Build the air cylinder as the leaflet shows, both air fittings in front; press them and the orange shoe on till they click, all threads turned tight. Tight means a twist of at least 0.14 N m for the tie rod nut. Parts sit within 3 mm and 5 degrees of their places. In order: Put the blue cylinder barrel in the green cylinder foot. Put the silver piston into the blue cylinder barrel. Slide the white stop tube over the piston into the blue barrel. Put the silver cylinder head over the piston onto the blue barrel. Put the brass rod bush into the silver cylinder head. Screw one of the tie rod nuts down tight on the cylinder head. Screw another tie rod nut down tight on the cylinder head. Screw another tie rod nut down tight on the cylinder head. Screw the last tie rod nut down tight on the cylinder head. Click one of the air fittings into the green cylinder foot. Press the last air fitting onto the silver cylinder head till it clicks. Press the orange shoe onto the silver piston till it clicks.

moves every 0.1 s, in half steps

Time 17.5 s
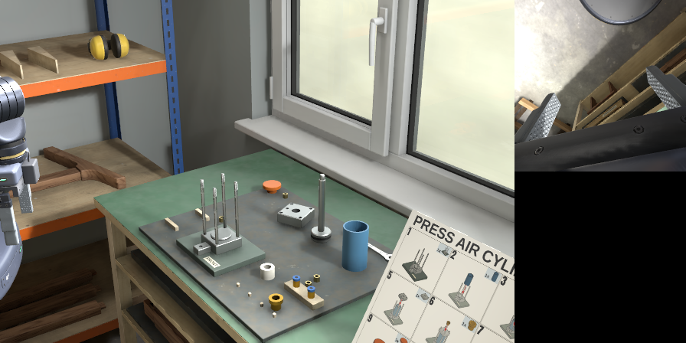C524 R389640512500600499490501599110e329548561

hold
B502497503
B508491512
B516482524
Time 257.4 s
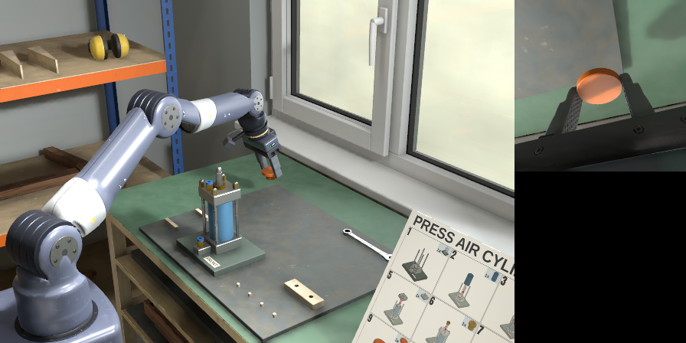C524 R504685674528594520441500581050e439616596

R476424435
R471438420
R469446413499502502500
R467450412
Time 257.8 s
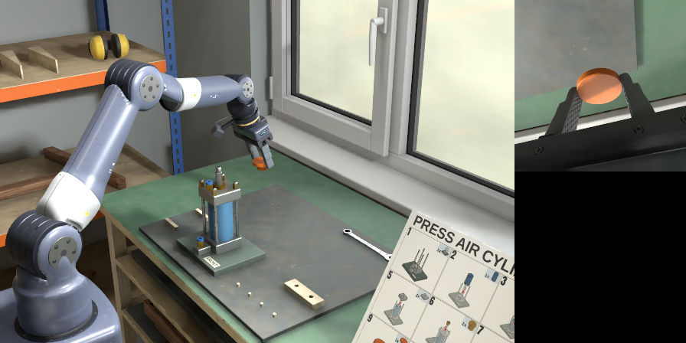C524 R498672657528594520442500581050e432596583

R465452412
R466452410500502500500
R465452412
R465450412
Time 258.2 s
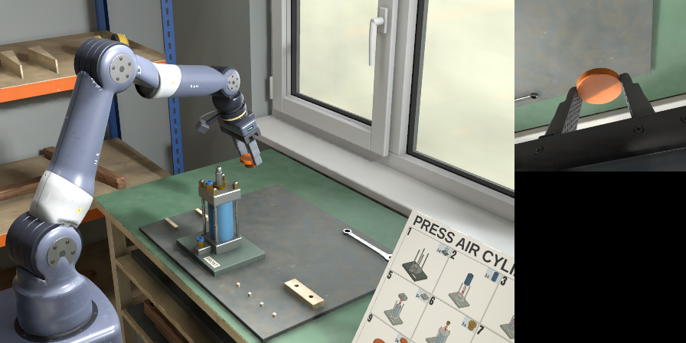C524 R490661637528594520442500582050e422582567

R468452411497502501500
R467452412
R467452412499502502500
R467452412500502500500
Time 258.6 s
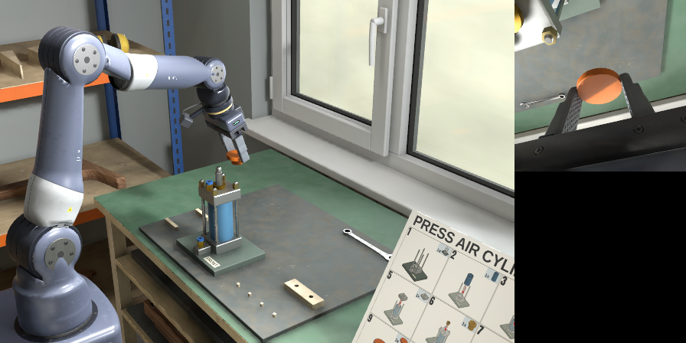C524 R483651618528594519443500582050e411573552

R468452411
R465452412
R467452412499502502500
R473470430
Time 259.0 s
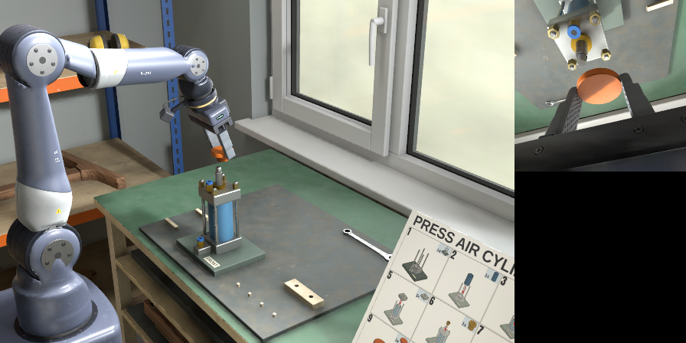C524 R475641599528594519444500583050e398569536

R484496457
R495510481
R500508494
R501502498
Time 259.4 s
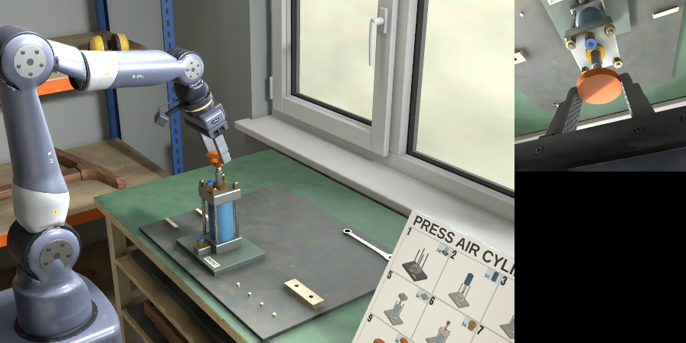C524 R474643595528594519444500583050e394568533

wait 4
R500500500
hold
R500500500
hold
hold
R500504500
R500506500
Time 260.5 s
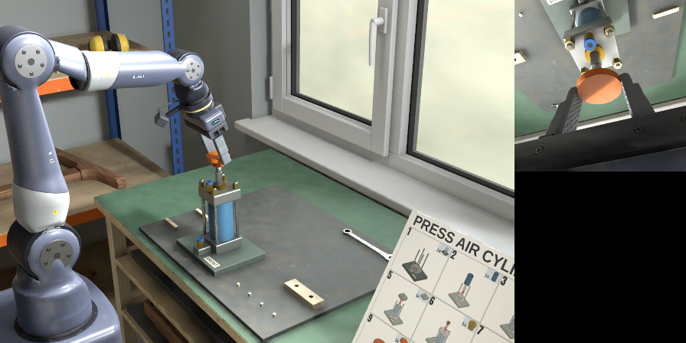C524 R474644596528594519444500583050e394568533

R500506500
R499506497
R499506497
R501504498
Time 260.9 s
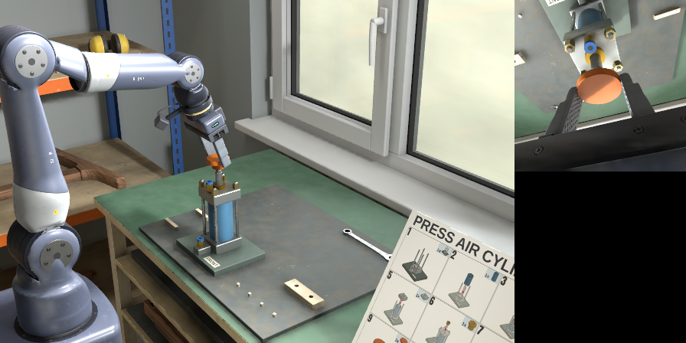C524 R474645596528594519444500583050e394568533

R500504500
R500504500
hold
hold
hold
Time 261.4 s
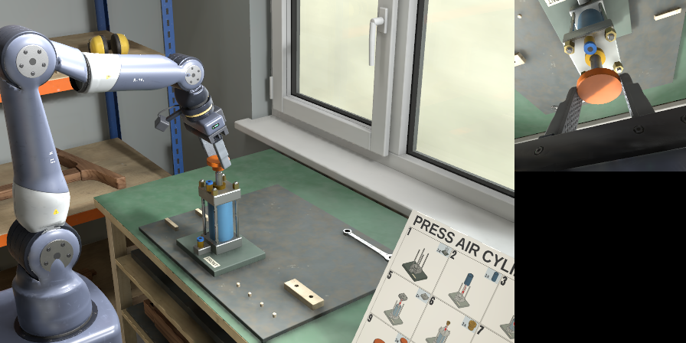C524 R474646596528594518444500583050e395568534

R501506498
R501514498
R500514500
R502512501
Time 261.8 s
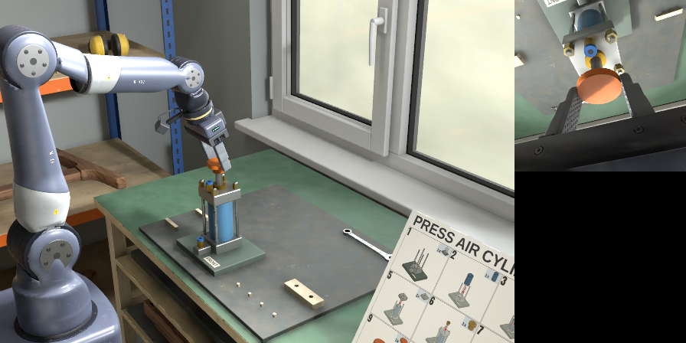C524 R474647596528594519444500583050e395568534

R502518501
R502522501
R502524501
hold
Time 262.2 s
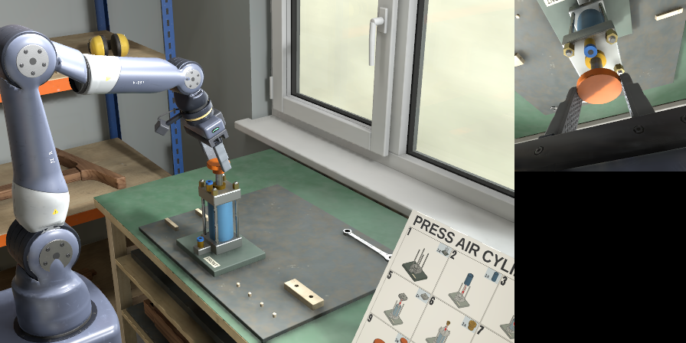C524 R474647596529594519444500583050e395568534

hold
R502516501
R500508500
R500502500
R500498500
R501496498
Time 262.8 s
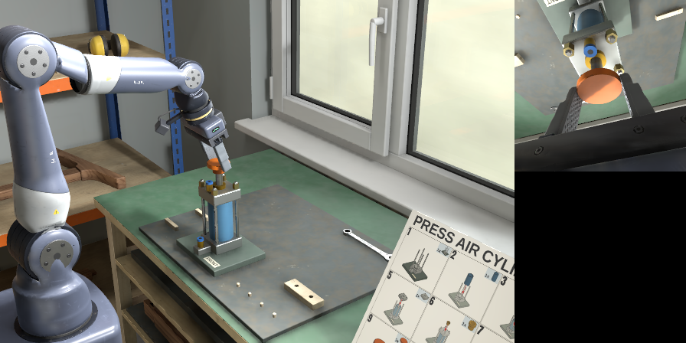C524 R474647596528594519444500583050e395568534

R499496497
hold
hold
R498496499500500500540
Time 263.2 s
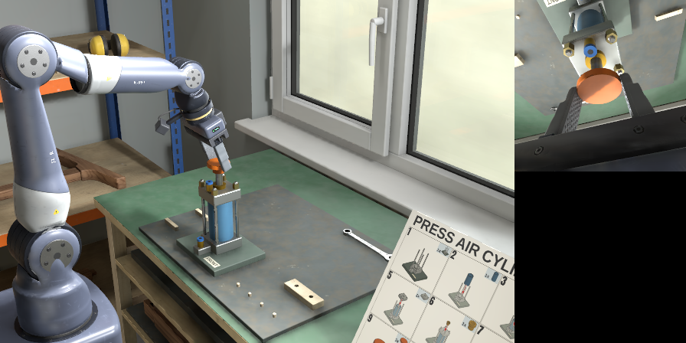C524 R474647596528594519444500583050e395568534

R501496498500500500540
R501496498500500500540
R501500498500500500540
R498500499500500500540
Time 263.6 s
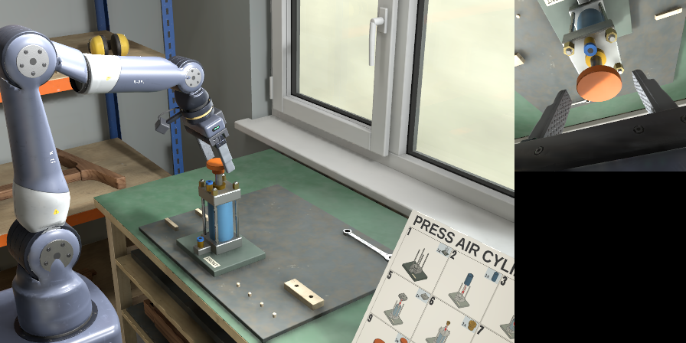C524 R474647596528594519444500583083e395568534

hold
hold
hold
hold
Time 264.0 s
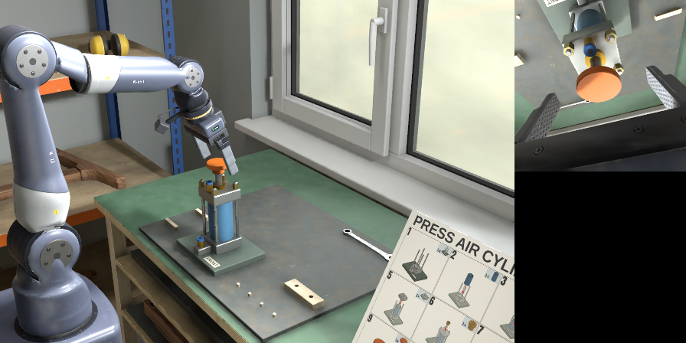C524 R474647596528594519444500583109e395568534

R501500498
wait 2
R500490500
R500472500
R495450496
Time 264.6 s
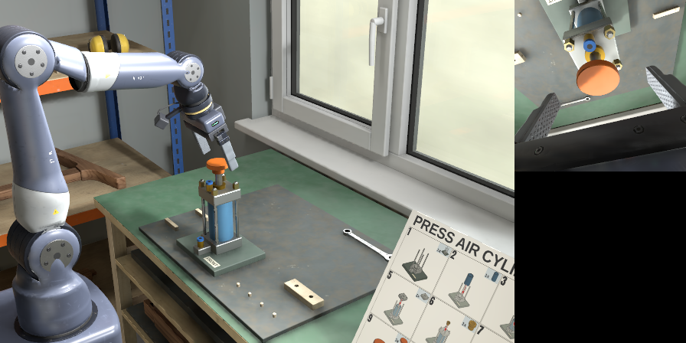C524 R473643596528594519444500583109e394568533

R485428488
R466430476
R444448461
R441470458
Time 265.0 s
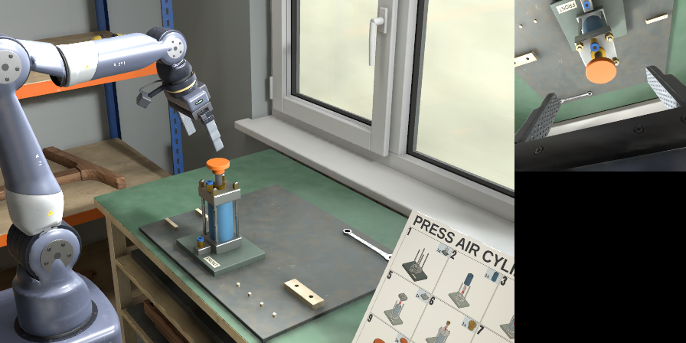C524 R464630590529594519444500583109e385569526

R451482466
R471492480
R488498491
hold
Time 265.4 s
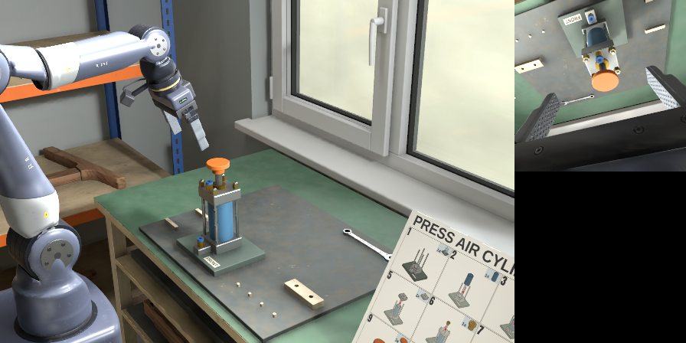C524 R459628586528594519444500583109e379570520

hold
hold
hold
hold
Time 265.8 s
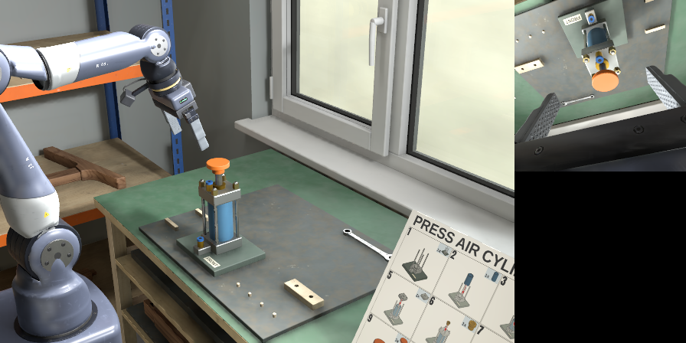C524 R459628586528594519444500583109e379570520

hold
hold
hold
hold
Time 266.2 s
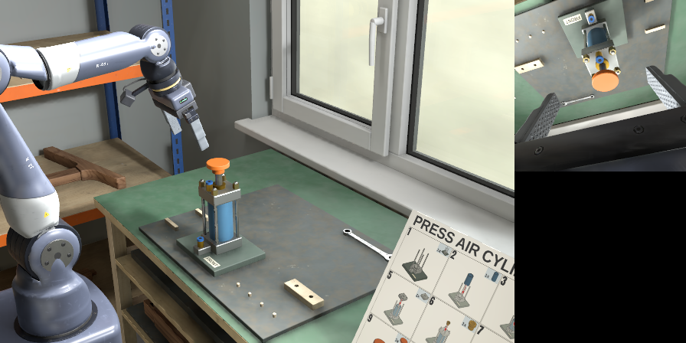C524 R459628586528594519444500583109e379570520

done
